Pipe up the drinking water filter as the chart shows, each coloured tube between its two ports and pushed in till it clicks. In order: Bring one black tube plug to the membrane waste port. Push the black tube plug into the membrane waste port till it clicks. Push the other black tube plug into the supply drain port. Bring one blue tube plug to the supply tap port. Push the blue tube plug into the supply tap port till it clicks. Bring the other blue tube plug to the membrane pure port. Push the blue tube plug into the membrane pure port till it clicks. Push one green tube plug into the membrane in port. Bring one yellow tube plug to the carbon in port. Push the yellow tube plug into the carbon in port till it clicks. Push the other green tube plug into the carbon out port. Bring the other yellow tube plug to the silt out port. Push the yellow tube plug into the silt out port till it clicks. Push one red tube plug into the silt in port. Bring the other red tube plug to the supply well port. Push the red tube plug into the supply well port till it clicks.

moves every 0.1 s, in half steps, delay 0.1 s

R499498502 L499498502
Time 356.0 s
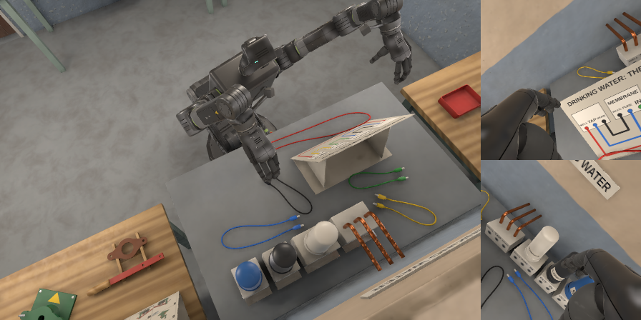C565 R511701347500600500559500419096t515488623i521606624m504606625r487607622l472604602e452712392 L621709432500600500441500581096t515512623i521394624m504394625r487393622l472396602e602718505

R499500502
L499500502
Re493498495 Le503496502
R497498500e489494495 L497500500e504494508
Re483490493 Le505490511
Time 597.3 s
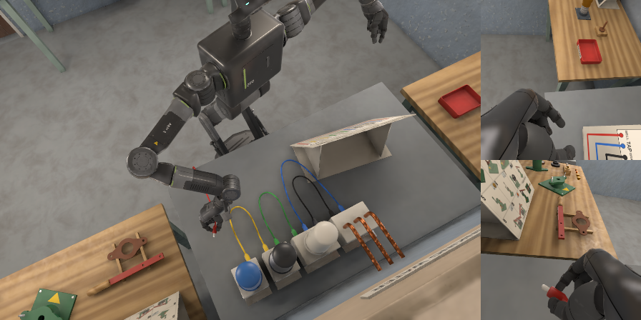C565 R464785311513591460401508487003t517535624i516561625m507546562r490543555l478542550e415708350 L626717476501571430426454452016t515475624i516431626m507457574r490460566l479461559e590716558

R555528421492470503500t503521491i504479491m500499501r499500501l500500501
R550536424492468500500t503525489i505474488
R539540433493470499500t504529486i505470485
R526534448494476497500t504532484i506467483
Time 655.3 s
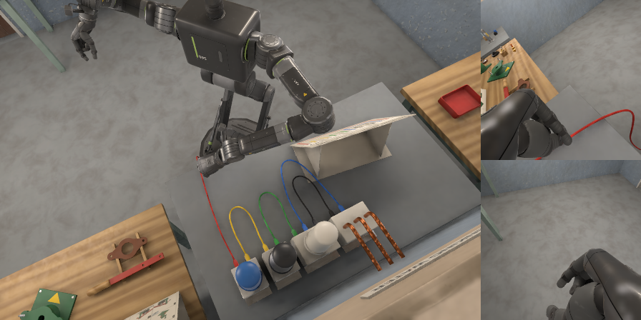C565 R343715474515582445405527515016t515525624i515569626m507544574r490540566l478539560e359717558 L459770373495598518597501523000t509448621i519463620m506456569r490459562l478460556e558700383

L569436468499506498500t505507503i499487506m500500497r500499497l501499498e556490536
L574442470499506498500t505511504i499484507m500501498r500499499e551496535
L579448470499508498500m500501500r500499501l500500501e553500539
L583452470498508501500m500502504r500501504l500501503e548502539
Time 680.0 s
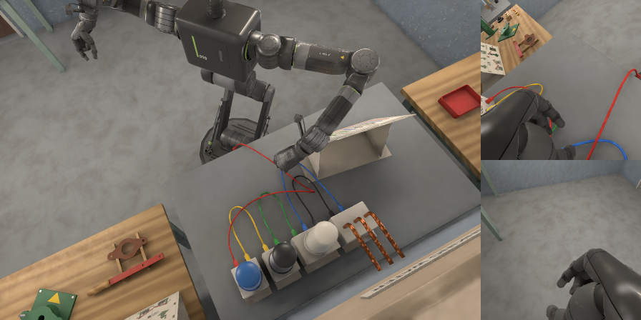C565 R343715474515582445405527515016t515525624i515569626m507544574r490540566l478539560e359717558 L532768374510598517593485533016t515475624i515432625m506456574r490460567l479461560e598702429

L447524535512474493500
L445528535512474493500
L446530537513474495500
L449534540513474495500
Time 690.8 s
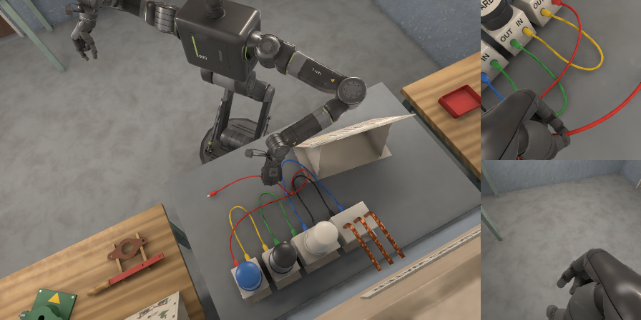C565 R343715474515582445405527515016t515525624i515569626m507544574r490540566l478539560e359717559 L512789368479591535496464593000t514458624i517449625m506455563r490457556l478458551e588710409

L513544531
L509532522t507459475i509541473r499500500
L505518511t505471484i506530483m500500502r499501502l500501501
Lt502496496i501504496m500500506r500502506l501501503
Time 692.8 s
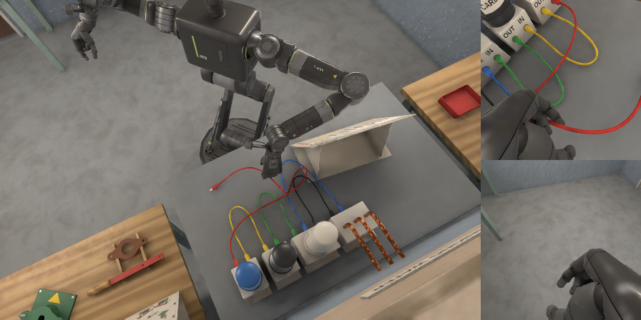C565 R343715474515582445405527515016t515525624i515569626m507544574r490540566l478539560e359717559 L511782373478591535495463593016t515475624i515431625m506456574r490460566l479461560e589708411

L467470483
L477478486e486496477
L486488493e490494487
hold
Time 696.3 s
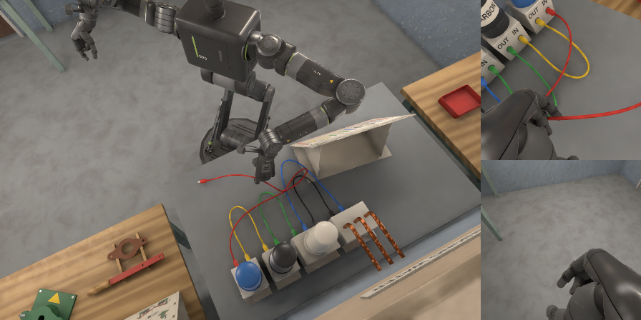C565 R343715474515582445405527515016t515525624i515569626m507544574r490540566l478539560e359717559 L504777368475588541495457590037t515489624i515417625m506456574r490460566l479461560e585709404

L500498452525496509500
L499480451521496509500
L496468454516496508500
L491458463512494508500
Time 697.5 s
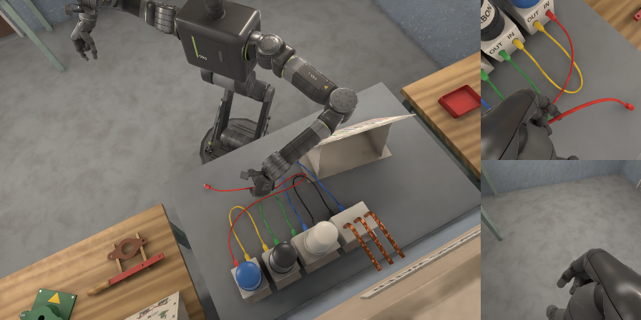C565 R343715474515582445405527515016t515525624i515569626m507544574r490540566l478539560e359717559 L499764353460571558496436576037t515489624i515417625m506456574r490460566l479461560e577709396

hold
hold
L500500500
L499500503
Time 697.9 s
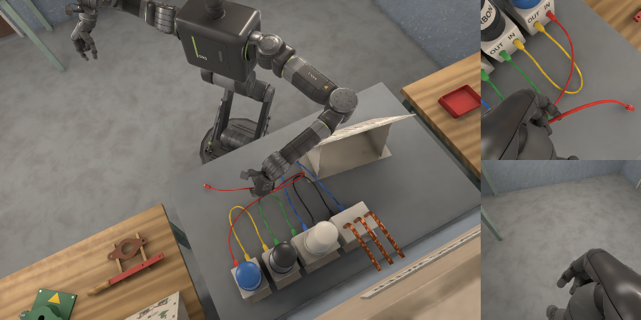C565 R343715474515582445405527515016t515525624i515569626m507544574r490540566l478539560e359717559 L499764353460571558496436577037t515489624i515417625m506456574r490460566l479461560e577709396

hold
hold
hold
L499500498
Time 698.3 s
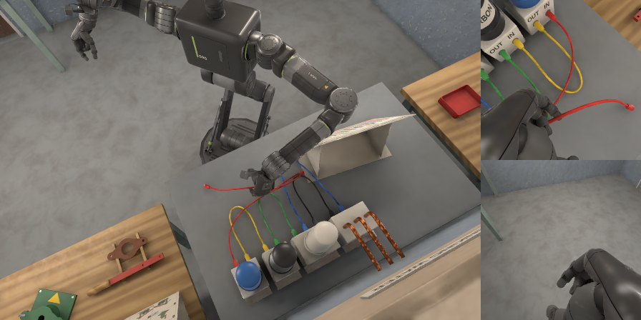C565 R343715474515582445405527515016t515525624i515569626m507544574r490540566l478539560e359717559 L499764354460571558496436577037t515489624i515417625m506456574r490460566l479461560e577709396

L500502500498500501500
L502508504493500499500
L504514509486502497500
L507520517476502495500
L506526521471504492500
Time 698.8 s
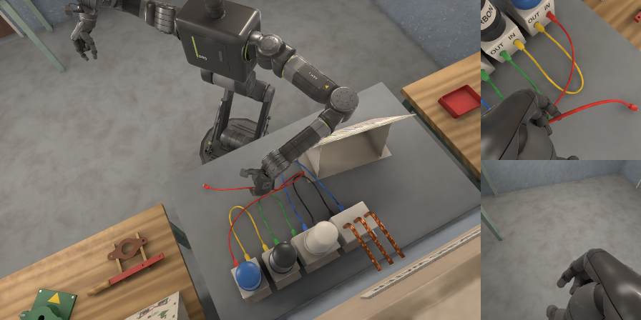C565 R343715473515582445405527515016t515525624i515569626m507544574r490540566l478539560e359717559 L499766354461574555495439579037t515489624i515417625m506456574r490460566l479461560e578709398

L508532525467504492500
L509536527464502491500
L509538527462502492500
L507536527462502492500
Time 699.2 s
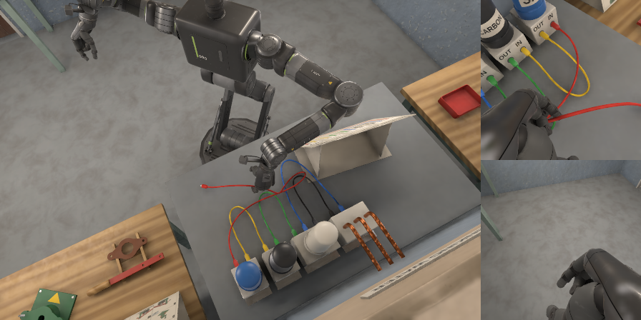C565 R343715474515582445405527515016t515525624i515569626m507544574r490540566l478539560e359717559 L501772358466586538495458591037t515489624i515417625m506456574r490460566l479461560e583709403

L504538526464502491500
L504538526464502491500
L504540526464502491500
L504538526463500494500
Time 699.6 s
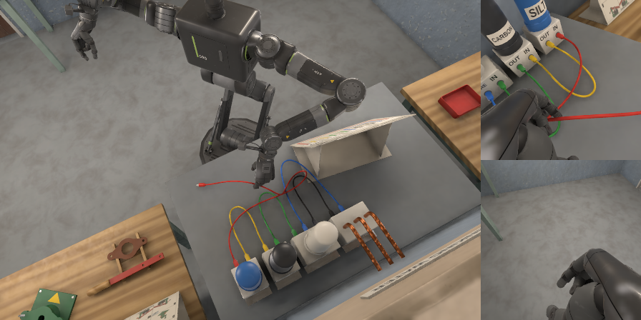C565 R343715474515582445405527515016t515525624i515569626m507544574r490540566l478539560e359717559 L503780363472595516494482598037t515489624i515417625m506456574r490460566l479461560e586710407

L504540524463500494500
L504542524462500492500
L501542523462500492500
L499540524461500494500
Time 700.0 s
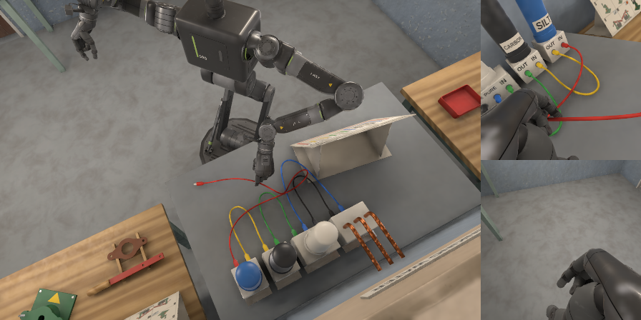C565 R343715474515582445405527515016t515525624i515569626m507544574r490540566l478539560e359717559 L504788367477597492494506600037t515489624i515417625m506456574r490460566l479461560e586713407

L500538522464500495500
L499532520468500496500e473542481
L499526513474498495500
L500518504483498496500
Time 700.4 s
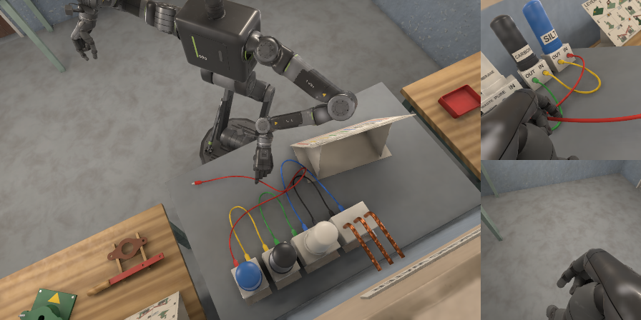C565 R343715474515582445405527515016t515525624i515569626m507544574r490540566l478539560e359717559 L504795371480593470495530595037t515489624i515417625m506456574r490460566l479461560e582721404

L501510491493500499500
L503500475
L502492458
L502482452
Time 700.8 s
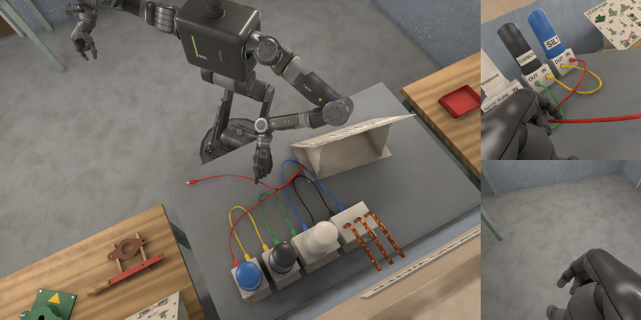C565 R343715474515582445405527515016t515525624i515569626m507544574r490540566l478539560e359717559 L504797370481591462495537593037t515489624i515417625m506456574r490460566l479461560e580724402

L499470451504500500500
L496456458506500500500
L493444468509500501500
L491440478509500501500
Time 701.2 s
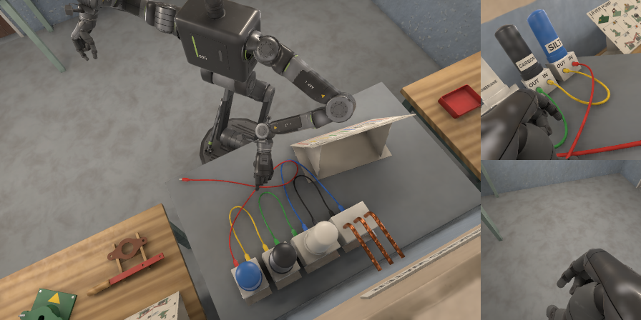C565 R343715474515582445405527515016t515525624i515569626m507544574r490540566l478539560e359717559 L504792362481592464495535593037t515489624i515417625m506456574r490460566l479461560e581720403

L492442486509500501500
L492448490509500501500
L493458492507500501500
L493472494504500500500
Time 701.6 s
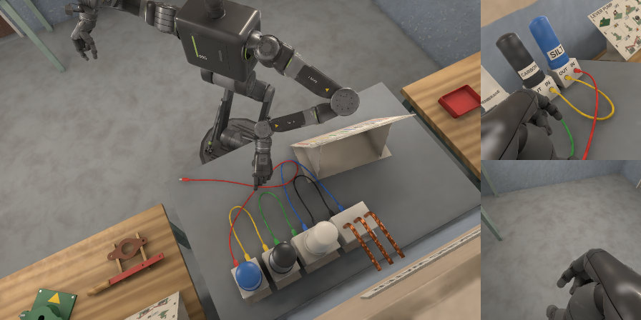C565 R343715474515582445405527515016t515525624i515569626m507544574r490540566l478539560e359717559 L503781359481593470495530595037t515489624i515417625m506456574r490460566l479461560e584715404

hold
L499496498502500499500
hold
hold
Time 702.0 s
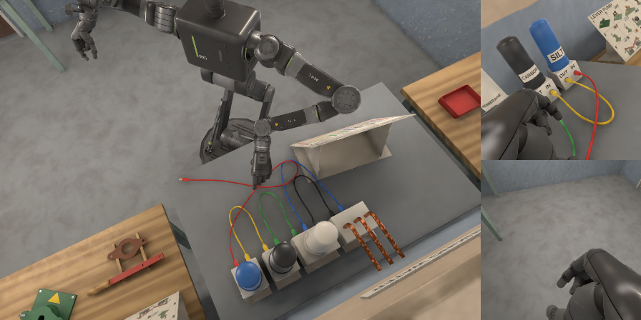C565 R343715474515582445405527515016t515525624i515569626m507544574r490540566l478539560e359717559 L502778359481594472495528596037t515489624i515417625m506456574r490460566l479461560e584714405

L488492492502500495500t500497500i500502500
L474484485504500490500t500491500i500507500
L452472477508498482500t500487500i500512500e446508442
L436462470511498474500t500489500i500512500e421508424
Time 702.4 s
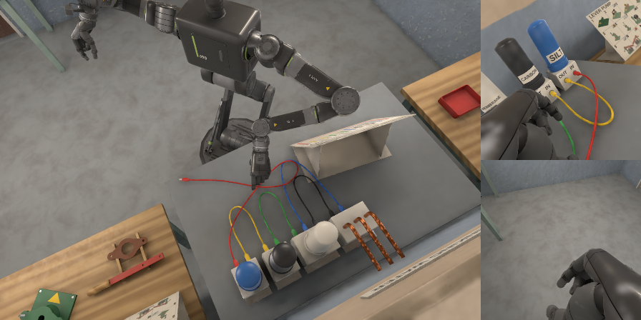C565 R343715474515582445405527515016t515525624i515569626m507544574r490540566l478539560e359717559 L500777358483595473495526596033t515486624i515420625m506456574r490460566l479461560e582714402

L427450469511500469500t501492499i501510499m500500499r500500499l500500499
L426444472512502467500t500502500i500501500m499500500r500500499l500499500
L428440477512502467500t500499500i500501500r501500500
L432440482511500468500t500489498i501513497m500500499r500500499l500500499
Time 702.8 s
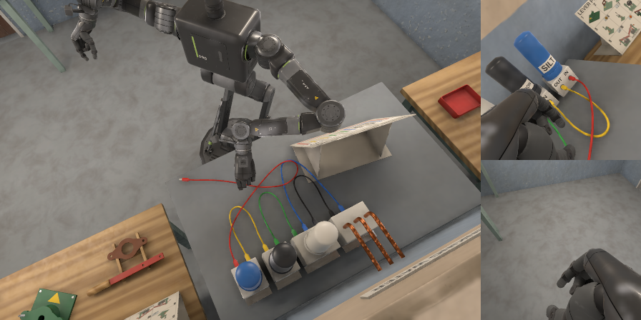C565 R343715473515582445405527515016t515525624i515569626m507544574r490540566l478539560e359717559 L488768353501598480499520598016t516475624i516432625m506456574r490460566l479461559e566715388

L447450487508500473500t499500500i499501500m501500500r500500501l500501500
L462462492505502481500t500495499i500505499r499500500
L483480494504502490500t500505501i499493501m500500501r500500501l500500501
L495492498
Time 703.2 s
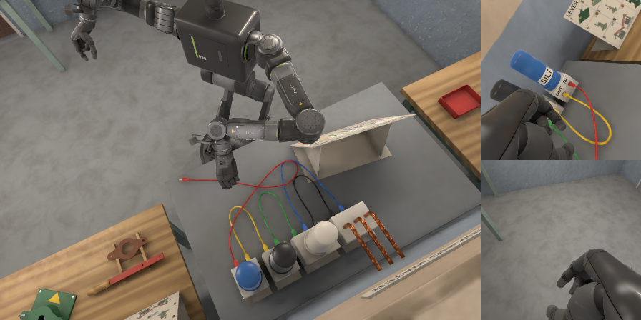C565 R343715473515582445405527515016t515525624i515569626m507544574r490540566l478539560e359717559 L478758351519597486503514599011t515472623i515436624m507456574r490460566l478461559e549712379

hold
Li500498501
hold
hold
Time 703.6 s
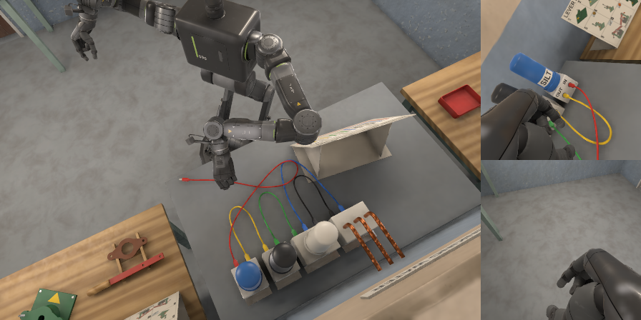C565 R343715474515582445405527515016t515525624i515569626m507544574r490540566l478539560e359717559 L477757350521597487504513599016t515475624i515431625m506456574r490460566l478461560e547712378

hold
L504500498
hold
hold
hold
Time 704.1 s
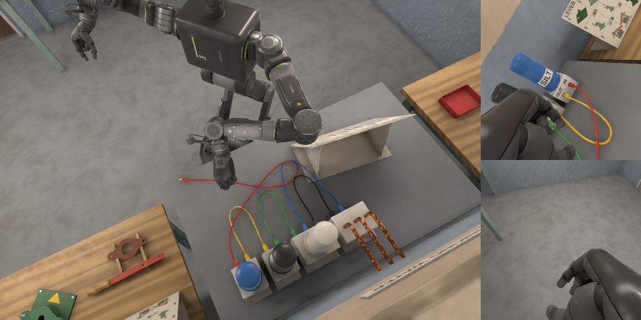C565 R343715474515582445405527515016t515525624i515569626m507544574r490540566l478539560e359717559 L477758350521597487504513599016t515475624i515431626m506456574r490460566l478461560e547712379

hold
L497500499
L487504501501504502500
L473510507500508506500
L456516514501512508500e483526496
L441520520503516512500e475544497
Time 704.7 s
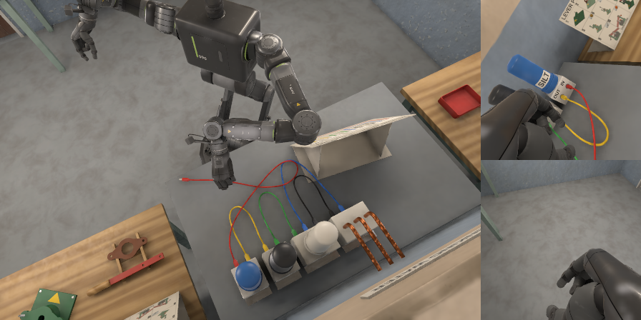C565 R343715474515582445405527515016t515525624i515569626m507544574r490540566l478539560e359717559 L475758351519597486506513599016t515475624i515431626m506456574r490460566l478461560e546712378

L428524525506520515500e470556499
L420528531508524519500e467568505
L412530538506524521500e463576509
L410530543506524526500e464588517
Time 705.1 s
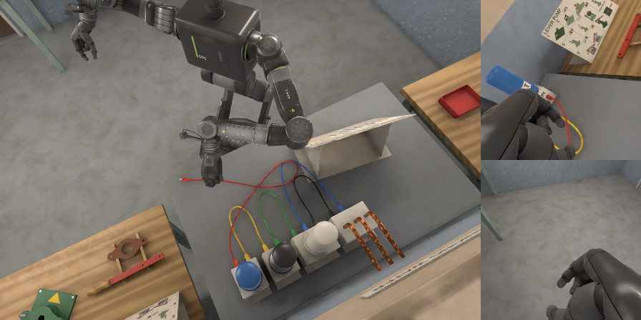C565 R343715474515582445405527515016t515525624i515569626m507544574r490540566l478539560e359717559 L461763356509599488517510598016t515475624i515431626m506456574r490460566l478461560e540722378

L409528548508522529500e461594527
L414528548510520530500e463602537
L420526548511516532500e463606547
L430526541512510534500e468608560
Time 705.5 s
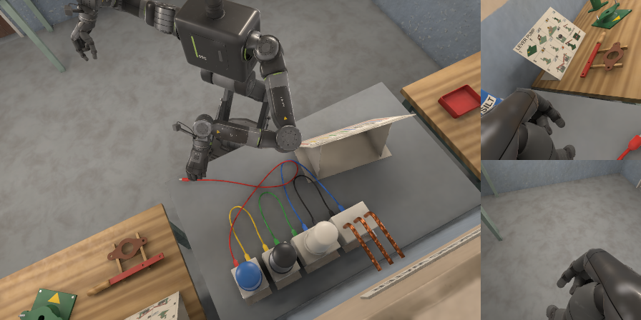C565 R343715474515582445405527515016t515525624i515569626m507544574r490540566l478539560e359717559 L442769365490599494530509595016t515475624i515431626m506456574r490460566l478461560e533740383

L443524534512504534500e473606572
L459526526513498531500e477602581
L473530518512494530500e480594588
L486534508511490526500e485586595
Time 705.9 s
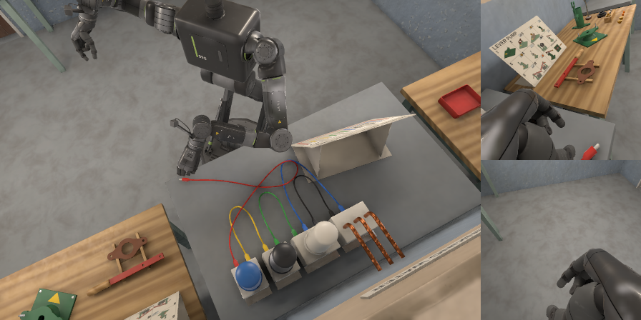C565 R343715474515582445405527515016t515525624i515569626m507544574r490540566l478539560e359717559 L430773373468595503532508594016t515475624i515431626m506456574r490460566l478461560e527760395

L499538503511486521500e489574595
L512542497509484518500e492562592
L519544494510484513500e495552588
L526544494508484510500e496542580
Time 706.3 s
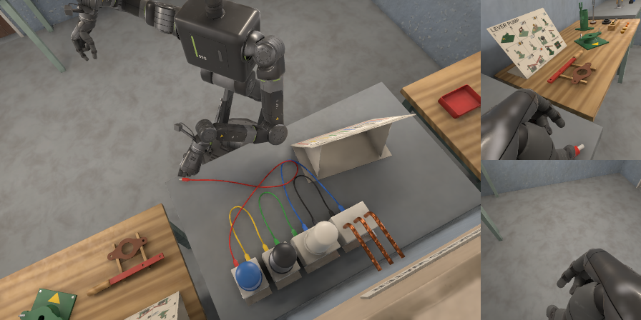C565 R343715474515582445405527515016t515525624i515569626m507544574r490540566l478539560e359717559 L428780374454589507524505597016t515475624i515431626m506456574r490460566l478461560e525775413

L526538494507484506500e496532569
L524534496505488502500e497524555
L518526497503490501500e498516542
L514518497503494501500e500510526
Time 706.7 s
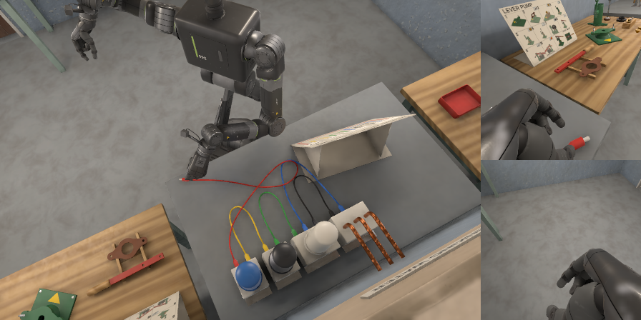C565 R343715474515582445405527515016t515525624i515569626m507544574r490540566l478539560e359717559 L432788374449586506514501599016t515475624i515431626m506456574r490460566l478461560e524781427

hold
hold
hold
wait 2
L488520496500498500500e501498493
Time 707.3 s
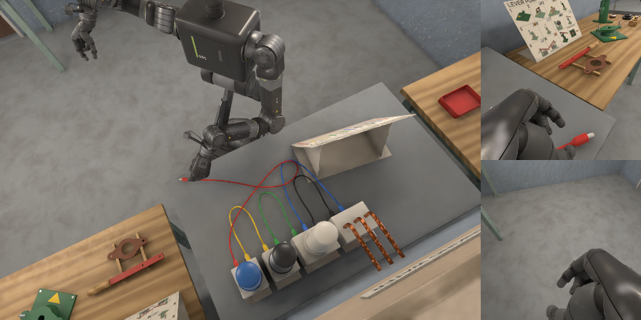C565 R343715474515582445405527515016t515525624i515569626m507544574r490540566l478539560e359717558 L434790373449586506511500599016t515475624i515431626m506456574r490460566l478461560e524783430

L476540495500496500500e502496488
L470552495500496500500e495498493
L472550494500496500500e493498492
L477544496e499496487
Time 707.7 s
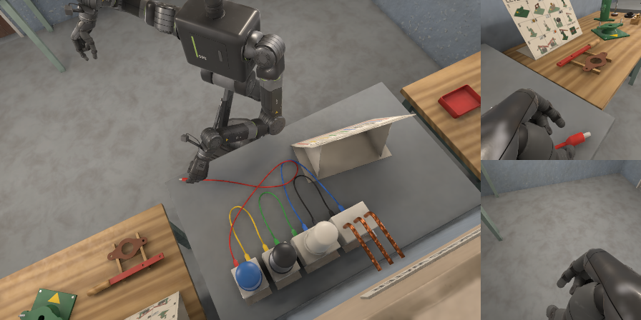C565 R343715474515582445405527515016t515525624i515569626m507544574r490540566l478539560e359717558 L430796373449586505510500600016t515475624i515431626m506456574r490460566l478461560e524782429

L486538497e503496490
L495528498e502498499
L499520498
hold
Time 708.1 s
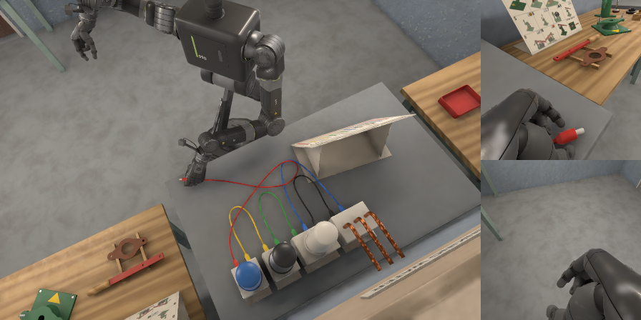C565 R343715474515582445405527515016t515525624i515569626m507544574r490540566l478539560e359717558 L427804372449586504508500600016t515475624i515431626m506456574r490460566l478461560e524782427

hold
Lt499500501i499500500
Lt499496501i499505500
hold
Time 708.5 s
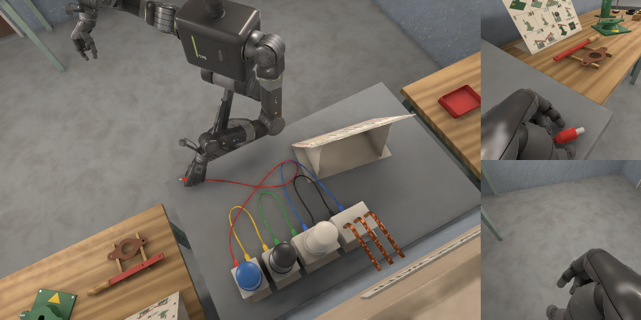C565 R343715474515582445405527515016t515525624i515569626m507544574r490540566l478539560e359717559 L427804372448586504509500600016t516475624i515431626m506456574r490460566l478461560e524781427

L502510499t499494500i500506500
Lt499493499i501507499
Lt499493499i501507500
Lt499493499i501506500
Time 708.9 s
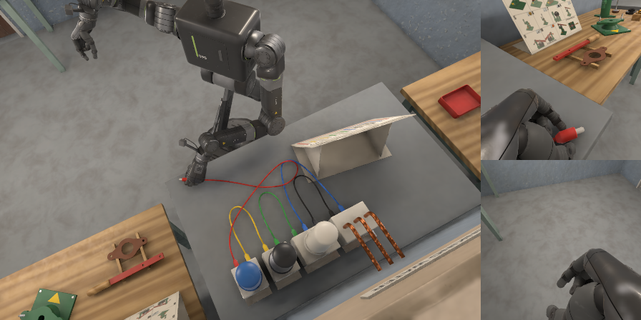C565 R343715474515582445405527515016t515525624i515569626m507544574r490540566l478539560e359717559 L427804373448586504509500600009t517471625i516439625m506456574r490460566l478461560e524781427

Li500505500
Lt499491497i501508497r500500499l501500499
Lt501474490i505524489m500500497r500500497l501500498
Lt503460480i508536478l501500497
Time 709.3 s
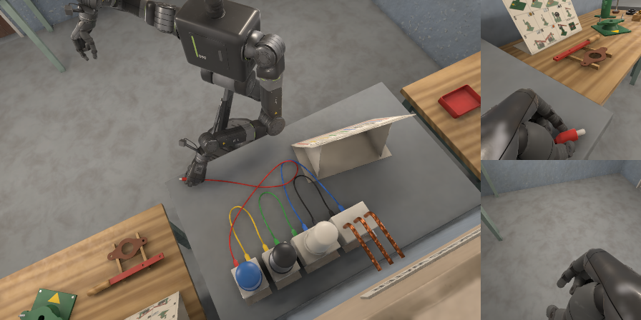C565 R343715474515582445405527515016t515525624i515569626m507544574r490540566l478539560e359716558 L427804372448586504508501600005t517469625i516442626m506456574r490460566l479461559e524781427

Lt504459477i509539474m500500497r500500497
Lt504458477i509540474m500500497r500500497l501500497
Lt504459478m500500497r500500497
Lm500500497r500500497l500500498
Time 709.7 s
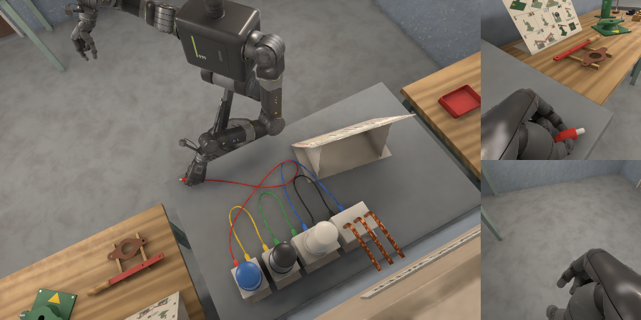C565 R343715474515582445405527515016t515525624i515569626m507544574r490540566l478539560e359717559 L427804372448586504508501600002t517466624i516442625m506456570r490460562l479461556e524782427

Lm500500497r500500497l500500498
L502504499
L502488499m500500497r500499497l500499498
L502466499502498499500
L508436499499492503500t503463481i508539476m500500497
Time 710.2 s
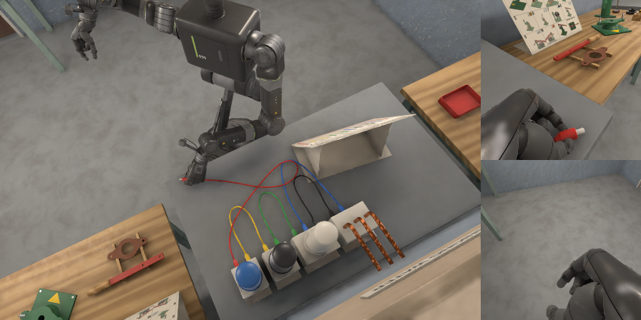C565 R343715474515582445405527515016t515525624i515569626m507544574r490540566l478539560e359717559 L427804372449586504508500600002t517466624i516442625m507456566r491460558l479461553e524782427

L518420497494486502500t502470487i507533483m500500497r499499498l500499498
L533418495491474504500t501477491i505526488e493502505
L544426491488466503500m500499498e501500497
L550438486488460503500t501472488i506529485r500498499l500499500e506496489
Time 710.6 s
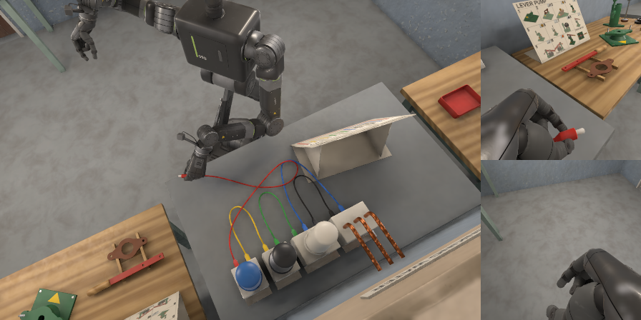C565 R343715474515582445405527515016t515525624i515569626m507544574r490540566l478539560e359717559 L430790372447585496499504600003t517467624i516442625m507456563r490459556l478459551e522782427

L554446480487458501500t502468485i507533482m500499500r500498500e499496492
L557452477488458498500t503464483i508536479e491500499
L559456476490458497500t504461480i509539476e484502504
L565462474490458497500t504459478i509540474e487502501
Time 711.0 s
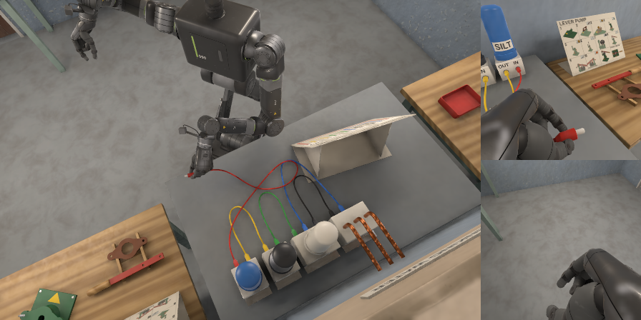C565 R343715474515582445405527515016t515525624i515569626m507544574r490540566l478539560e359716559 L440779368450583476472511595003t517467624i516442625m507455562r490457556l478458551e523781426

L570466471491458495500e490500497
L576472469491458495500t504460478e496498495
L582474469491458495500e500498494
L589480468493458494500e508498493
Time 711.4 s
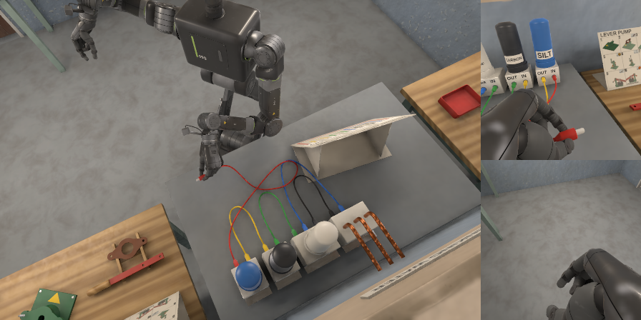C565 R343715474515582445405527515016t515525624i515569626m507544574r490540566l478539560e359717559 L453772362461582458447518583003t517466624i516442625m507455562r490457556l478458551e521781426

L594482470493458494500t503463481i508539476e505500502
L596484471495460493500t502469486i507533482e507500506
L595490474495460493500t501473489i506529485e509502507
L598490475495460493500t502469486i507533482e509502507
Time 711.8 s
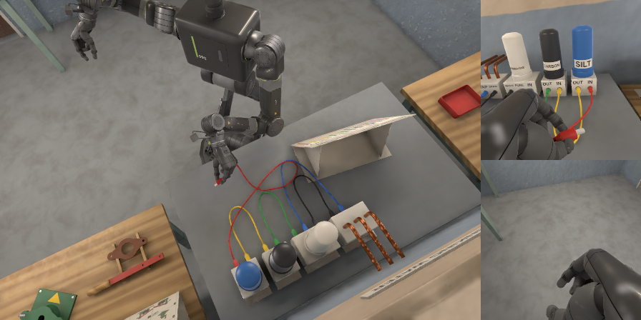C565 R343715474515582445405527515016t515525624i515569626m507544574r490540566l478539560e359717558 L472768356477581446428523565003t517467624i516442625m507455562r490457556l478458551e523781426

L599492477495460493500t502472488i506529485e509504507
L600492481498462494500t500479492i504522490e499508518
L601494483498462494500t501476491i505525488e501506513
L600494485498462496500t500478492i504523490e509502505
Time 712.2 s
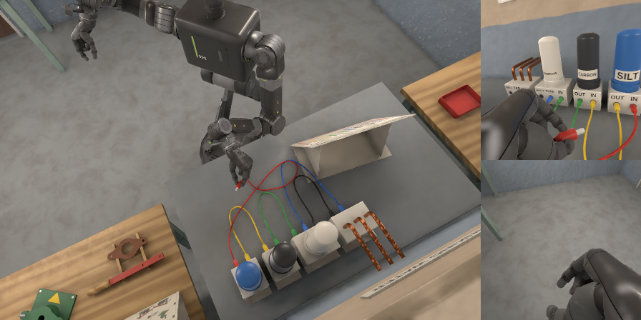C565 R343715474515582445405527515016t515525624i515569626m507544574r490540566l478539560e359717559 L491767352495580440414528544004t517467624i516442625m507455562r490457556l478458551e524782428

L602496484498460494500t501474490i504527487e503500503
L601496487498458496500t501480493i504521491e491502504
L601498489501458497500t501477492i504523490
L599496490501458497500t501473489i505527487
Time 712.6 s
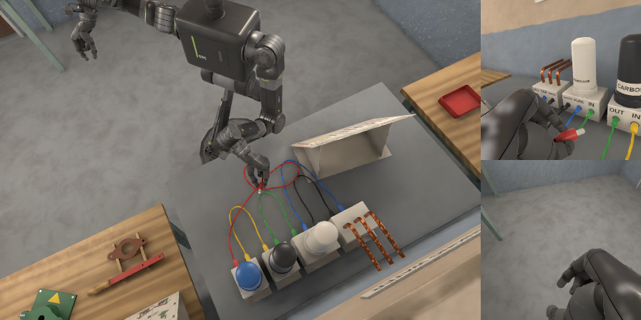C565 R343715474515582445405527515016t515525624i515569626m507544574r490540566l478539560e359717559 L511766349513579440407530519004t517468624i516442625m507455562r490457556l478458551e524782430

L597496489503458497500t501474490i504526488
L595498489504456498500t501477492i503522490e488492481
L594500492504456500500t501479493i502520491e485492480
L592500493503458501500t501477491i504522490
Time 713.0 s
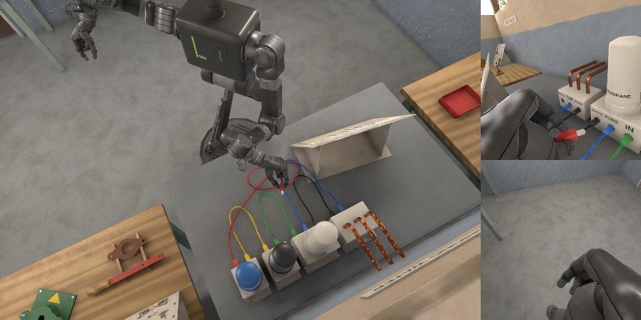C565 R343715474515582445405527515016t515525624i515569626m507544574r490540566l478539560e359717559 L531765348530580448405531493004t517468624i516443625m507455562r490457556l478458551e524781426

L592500493503458501500t501478492i504521491e492488469
L591502491503456501500t501477491i504522490e484486466
L588504492503456503500t501479492i503520491e486482460
L586506493504458505500t502475490i503525488e483478457
